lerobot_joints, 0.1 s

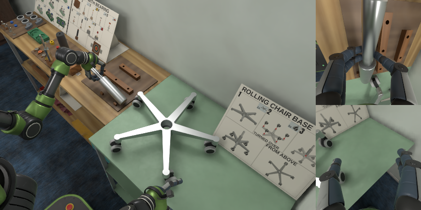R joints 41 -17 138 44 -74 72, 450 -434 144, 64 -51 -57, -62 -79 0, 126, tips 0 -75 146, 12 74 147, -12 74 147. L joints 12 19 103 15 -70 163, 664 314 103, 24 0 -97, 96 -11 24, 21, tips 0 19 145, 12 -18 146, -12 -19 147. Torso joints 514. Base. Camera 197 -565 1033, 45 43 -78, 68 -73 -1
{"right_j1.pos": 40.7, "right_j2.pos": -17.0, "right_j3.pos": 138.4, "right_j4.pos": 44.3, "right_j5.pos": -73.6, "right_j6.pos": 72.4, "right_grip.pos": 100, "right_thumb_x.pos": 0.0, "right_thumb_y.pos": -74.9, "right_thumb_z.pos": 145.6, "right_index_x.pos": 11.5, "right_index_y.pos": 73.7, "right_index_z.pos": 146.7, "right_middle_x.pos": -11.5, "right_middle_y.pos": 73.7, "right_middle_z.pos": 146.7, "left_j1.pos": 12.5, "left_j2.pos": 19.3, "left_j3.pos": 102.7, "left_j4.pos": 15.0, "left_j5.pos": -69.8, "left_j6.pos": 162.7, "left_grip.pos": 17, "left_thumb_x.pos": 0.0, "left_thumb_y.pos": 19.1, "left_thumb_z.pos": 144.6, "left_index_x.pos": 11.5, "left_index_y.pos": -18.2, "left_index_z.pos": 146.5, "left_middle_x.pos": -11.5, "left_middle_y.pos": -19.4, "left_middle_z.pos": 146.7, "t1.pos": 514.4, "forward.pos": 0.0, "left.pos": 0.0, "turn_left.pos": 0.0}

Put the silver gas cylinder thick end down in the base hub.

{"right_j1.pos": 40.8, "right_j2.pos": -17.0, "right_j3.pos": 138.4, "right_j4.pos": 44.4, "right_j5.pos": -73.6, "right_j6.pos": 72.3, "right_grip.pos": 100, "right_thumb_x.pos": 0.0, "right_thumb_y.pos": -74.8, "right_thumb_z.pos": 145.6, "right_index_x.pos": 11.5, "right_index_y.pos": 73.6, "right_index_z.pos": 146.8, "right_middle_x.pos": -11.5, "right_middle_y.pos": 73.6, "right_middle_z.pos": 146.8, "left_j1.pos": 5.2, "left_j2.pos": 20.3, "left_j3.pos": 107.2, "left_j4.pos": 2.0, "left_j5.pos": -73.5, "left_j6.pos": 163.1, "left_grip.pos": 5, "left_thumb_x.pos": 0.0, "left_thumb_y.pos": -6.9, "left_thumb_z.pos": 132.6, "left_index_x.pos": 11.5, "left_index_y.pos": 1.5, "left_index_z.pos": 138.0, "left_middle_x.pos": -11.5, "left_middle_y.pos": 2.7, "left_middle_z.pos": 137.7, "t1.pos": 514.5, "forward.pos": -0.1, "left.pos": 0.1, "turn_left.pos": 0.0}
